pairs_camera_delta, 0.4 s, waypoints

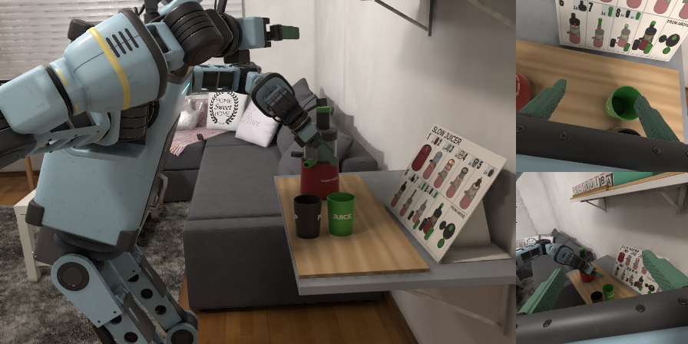R 11 -246 918, 52 -21 83, 85 4 -52, 110. L 211 -46 1459, 68 70 21, -1 30 -95, 98. Base. Camera 1356, -4 -95 -30

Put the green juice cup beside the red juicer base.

R: position x=+0 y=+0 z=+0 | L: position x=+3 y=+72 z=-51 rotation rx=+0.1 ry=+5.8 rz=+3.0 | base forward=+0 left=+0 turn_left=+0.0
